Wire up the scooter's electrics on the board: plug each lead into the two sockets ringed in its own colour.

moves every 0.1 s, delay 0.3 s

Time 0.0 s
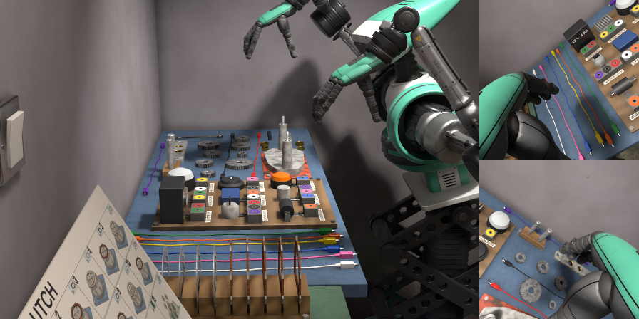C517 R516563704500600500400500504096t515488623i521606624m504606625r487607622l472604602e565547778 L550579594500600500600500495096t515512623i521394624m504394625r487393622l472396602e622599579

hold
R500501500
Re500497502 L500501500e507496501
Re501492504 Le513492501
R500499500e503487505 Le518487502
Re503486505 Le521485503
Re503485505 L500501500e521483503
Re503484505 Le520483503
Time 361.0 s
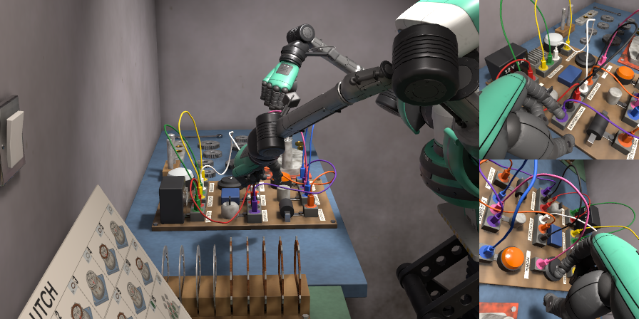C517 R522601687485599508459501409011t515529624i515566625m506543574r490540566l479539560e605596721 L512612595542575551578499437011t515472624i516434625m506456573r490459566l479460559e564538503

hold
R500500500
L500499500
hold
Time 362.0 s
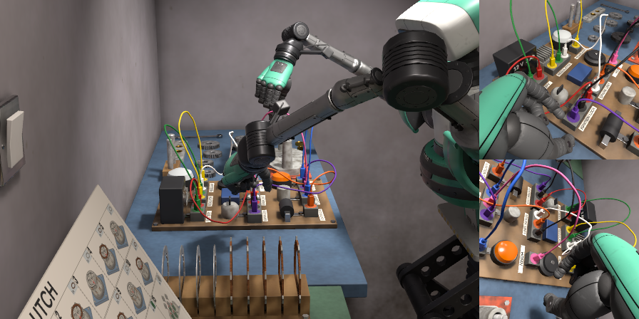C517 R518600690485599508458501409011t515529624i515566625m506543574r490540566l479539560e605590722 L506615594541576551579499438011t515472624i516434625m506456574r490459566l479461559e561541505

hold
R500500500499501500500
R498501500498502500500
R497501500498503499500e496505499
R495501499497504499500
R493501499496505498500e495504499
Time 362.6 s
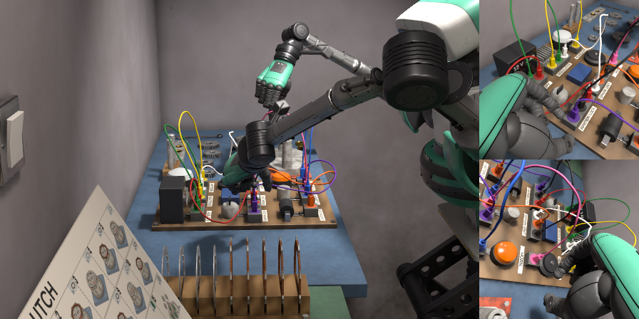C517 R518600690485599507458500409011t515529624i515566625m506543574r490540566l479539560e605590722 L506615594541576551579499438011t515472624i516434625m506456574r490459566l479461559e561541505

R492501498495505498500e492506498
R490501497494506497500e491506498
R488501495494507497500e488507497
R486501494494508496500e488506497
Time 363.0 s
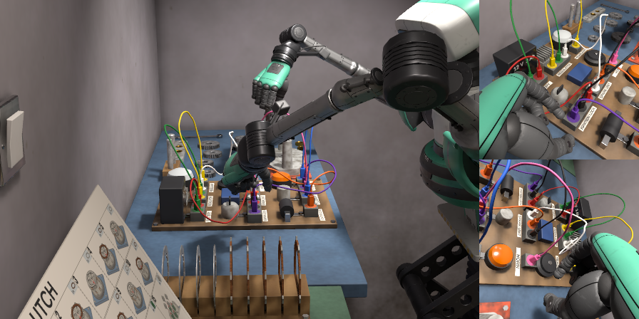C517 R516601690488599504452497412011t515529624i515566625m506543574r490540566l479539560e604592722 L506615594541576551579499438011t515472624i516434625m506456574r490459566l479461559e561541505

R484500491493507496500e485505496
R482499489493507496500e482504495
R481497487494507496500e481502495
R480496485495508495500e479500494
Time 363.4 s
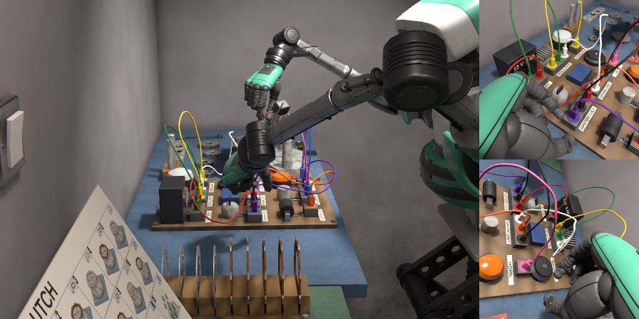C517 R511601688492600496444493418011t515529624i515566625m506543574r490540566l479539560e599595721 L506615594541576551579499439011t515472624i516434625m506456574r490459566l479461559e561541505

R479495483495508495500e479496494
R478492481496508495500e478493493
R478490481497508495500e478490493
R478488480499508496500e477487492
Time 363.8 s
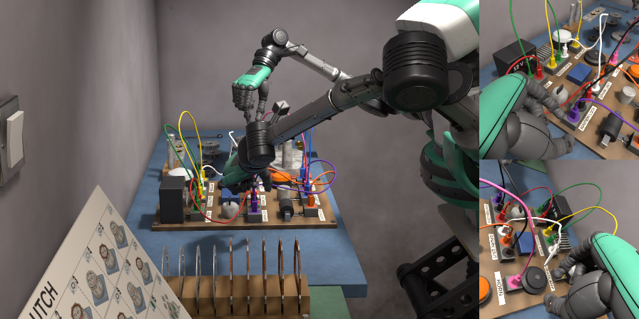C517 R504600682499599488435490425011t515529624i515566625m506543574r490540566l479539560e591596719 L506616594541576551579499439011t515472624i516434625m506456574r490459566l479461559e561541505

R478486480500508496500e479484492
R479484481501508497500e479481491
R481483483502509497500e480478491
R482481484503509498500e483476491
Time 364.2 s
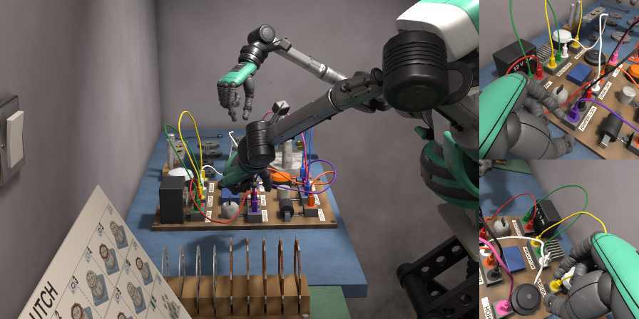C517 R496597675503599485427492432011t515529624i515566625m506543574r490540566l479539560e581592715 L506616594541576551579499438011t515472624i516434625m506456574r490459566l479461559e561541505

R483480487504510498500e486474491
R484478490504511499500e488473491
R486478493505511500500e490473491
R488478496505511501500e493474492
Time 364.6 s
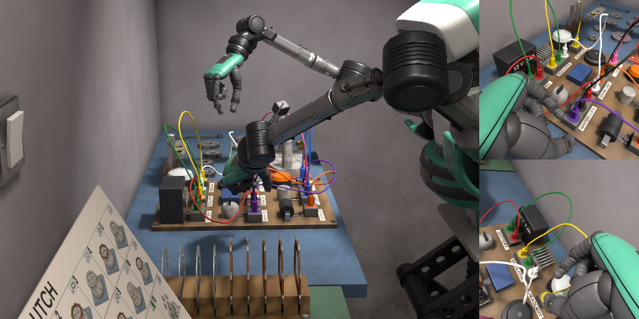C517 R487590668507599487419498442011t515529624i515566625m506543574r490540566l479539560e573583712 L506616594541576551579499438011t515472624i516434625m506456574r490459566l479461559e561541505

R489478499505511502500e498474494
R491478502505511502500e498476494
R493479503505510502500e500478493
R494481504504509502500e500480494
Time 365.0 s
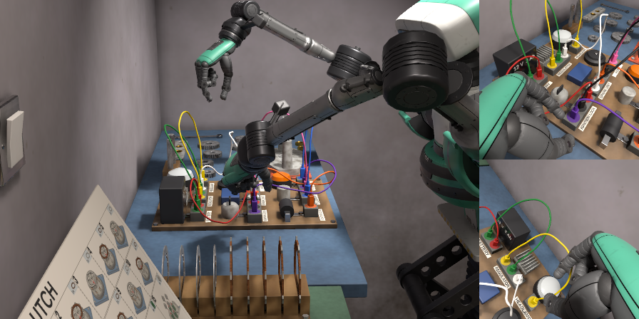C517 R482582665506599492412501453011t515529624i515566625m506543574r490540566l479539560e569573708 L506616594541576551579499438011t515472624i516434625m506456574r490459566l479461559e561541505

R495483504503508502500e501483495
R496485505503507502500e502485496
R497488504502505502500e502489497
R499491503501503502500e502494499
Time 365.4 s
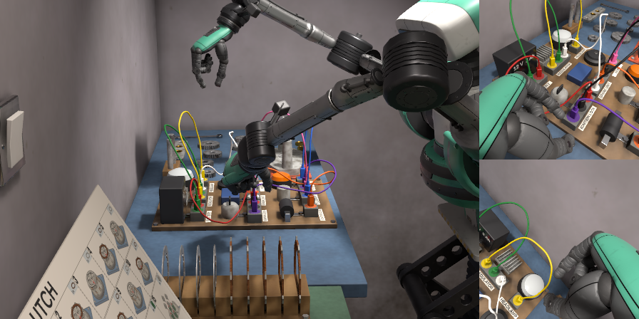C517 R478573667502600498405502468011t515529624i515566625m506543574r490540566l479539560e568563705 L506616594541576551579499438011t515472624i516434625m506456574r490459566l479461559e561541505

R500495501501502501500e501496499
hold
R500500500
hold
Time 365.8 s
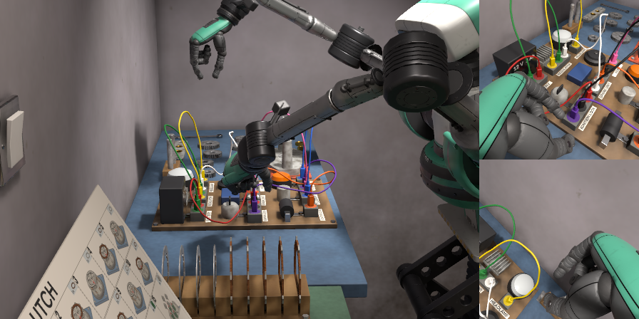C517 R477569669500600500403500474011t515529624i515566625m506543574r490540566l479539560e569559704 L506615594541576551579499438011t515472624i516434625m506456574r490459566l479461559e561541505

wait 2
R500504496500504500500
R500508493500508500500
R500512489500512500500
R501514487500515500500
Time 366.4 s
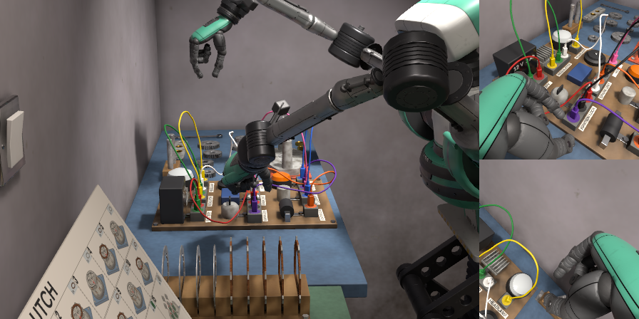C517 R477568669500600501403500475011t515529624i515566625m506543574r490540566l479539560e569558704 L506615594541576551579499438011t515472624i516434625m506456574r490459566l479461559e561541505

R501517484500518500500
R500519484500519500500
R500520484500520500500
R500521486500520500500
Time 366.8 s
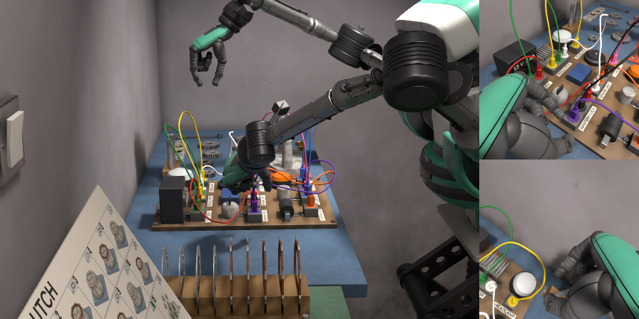C517 R477574664500600501400500493011t515529624i515566625m506543574r490540566l479539560e569559704 L506615594541576551579499438011t515472624i516434625m506456574r490459566l479461559e561541505

R499521487499520500500
R499522489499519500500e492496491
R499523489500519500500
R499524491500519500500
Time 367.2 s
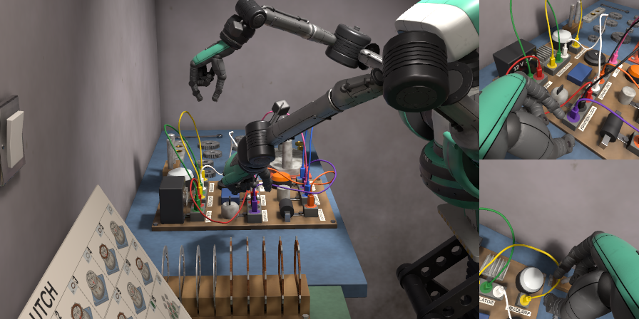C517 R477582658500600501402500520011t515529624i515566625m506543574r490540566l479539560e567558702 L506615594541576551579499438011t515472624i516434625m506456574r490459566l479461559e561541505

R499527491500518500500
R498531493500516500500
R497541494500510499500
R495549495e491515497
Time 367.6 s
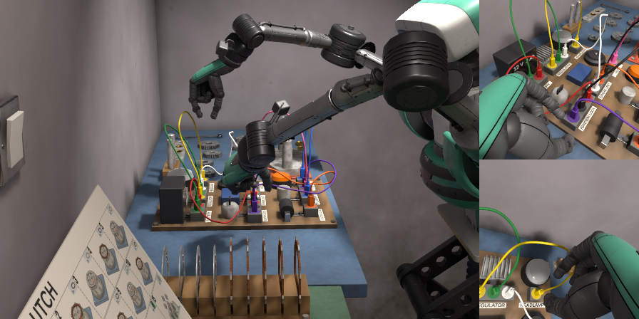C517 R476591654500600500411500545011t515529624i515566625m506543574r490540566l479539560e563558698 L506615594541576551579499438011t515472624i516434625m506456574r490459566l479461559e561541505

R494550497e494515499
R494543499e495512499
R495534501
R495527501500500501500
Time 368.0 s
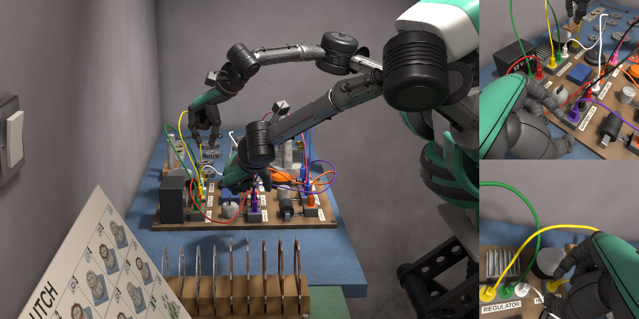C517 R474609652501600500417500556011t515529624i515566625m506543574r490540566l479539560e559562696 L506616594541576551579499438011t515472624i516434625m506456574r490459566l479461559e561541505

R495520501
R497516502
R498510502
R499507501
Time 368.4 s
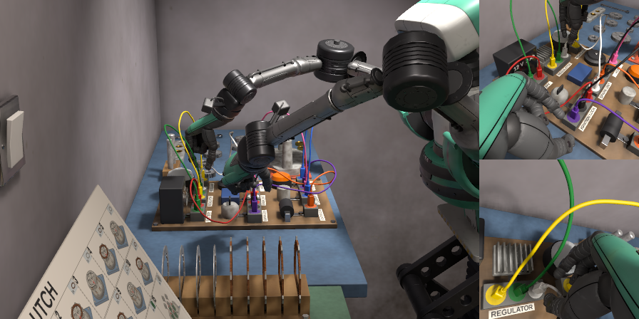C517 R472622652500600500417500556011t515529624i515566625m506543574r490540566l479539560e557567695 L506615594541576551579499439011t515472624i516434625m506456574r490459566l479461559e561541505

R499504500
hold
hold
hold
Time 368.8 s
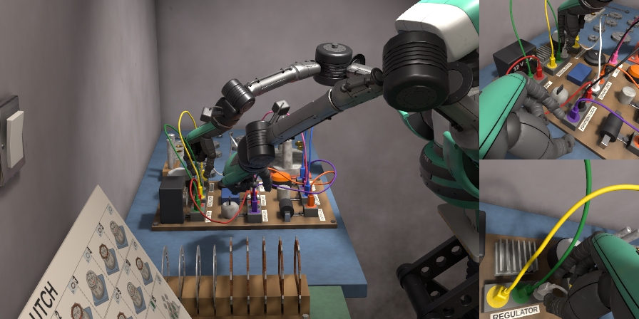C517 R471626653500600500417500556011t515529624i515566625m506543574r490540566l479539560e556569695 L506615594541576551579499438011t515472624i516434625m506456574r490459566l479461559e561541505

hold
hold
R500498501
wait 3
R501502500
R501503500t500502500i500498500
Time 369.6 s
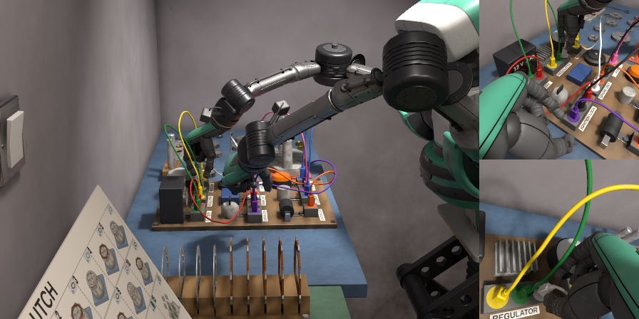C517 R471626653500600500417500556011t515529624i515566625m506543574r490540566l479539560e556569695 L506616594541576551579499438011t515472624i516434625m506456574r490459566l479461559e561541505

Rt500504500i500496500
R500501500
Rt499503500i500496500
Rt499503500i500496500
Rt500503500i501496500
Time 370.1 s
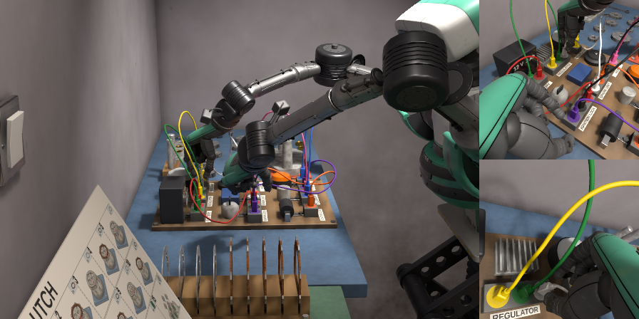C517 R471627653500600500417500556008t515530624i515564625m506543574r490540566l479539560e556570695 L506616594541576551579499438011t515472624i516434625m506456574r490459566l479461559e561541505

Rt500503500i500495500
Rt500503500i500496500
Rt500503500i500495500
Rt500504500i500497500
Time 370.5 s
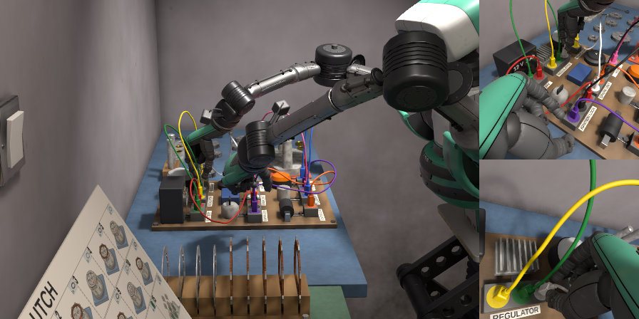C517 R471627653500600500417500556003t515534624i516559625m506544574r490540566l479539560e556570695 L506615594541576551579499438011t515472624i516434625m506456574r490459566l479461559e561541505

Rt501506498i502492497l500500499
Rt502514494i503484493m500500497r500500497l501500497
Rt503523491i505476489
R500501500m500500497r500500497l501501497
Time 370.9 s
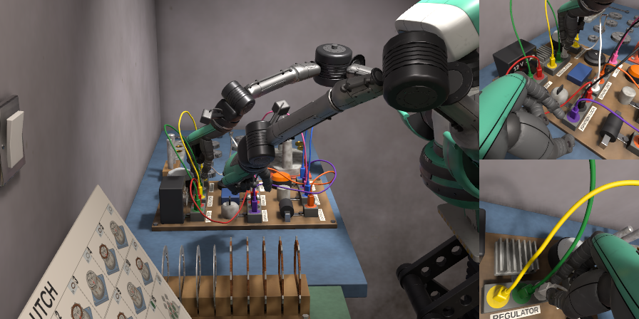C517 R471627653500600500417500556000t515537625i516555626m506544574r490540566l479539560e556570695 L506615594541576551579499438011t515472624i516434625m506456574r490459566l479461559e561541505

R501504500m500500497r500500497l501501497
R501507500m500500497
R501509500500499500500t503522491m500500497r500500497l500500498
R501510500500492499500
R501511500500485499500m500500497r500501497l500500498
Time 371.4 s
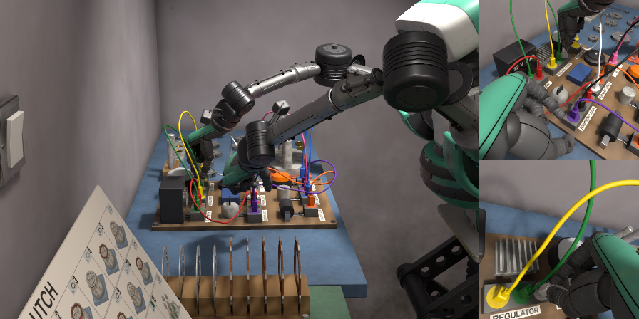C517 R471627653500600500417499556000t515538624i516553625m506544571r490540562l479540556e556570695 L506615594541576551579499438011t515472624i516434625m506456574r490459566l479461559e561541505

R501512501500481499500
R501512501500480499500m500500497l500501498e510505512
R501513500500479499500e510503511
R501514500500480499500m500501498r499501499l500501499
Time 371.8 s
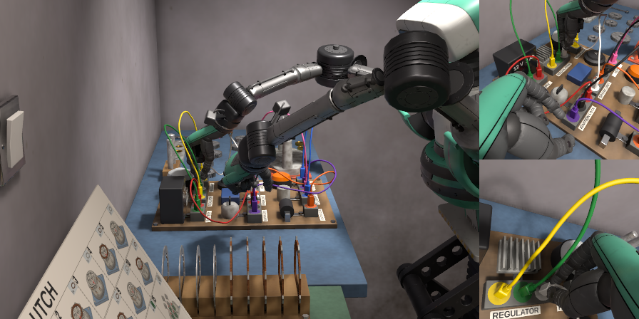C517 R471628653499600500413499550000t515538624i516553625m506544567r490540559l479540553e558571697 L507615594541576551579499438011t515472624i516434625m506456574r490459566l479461559e561541505

R501514500500487499500
hold
R501514500500499498500r500502499l500501500
hold
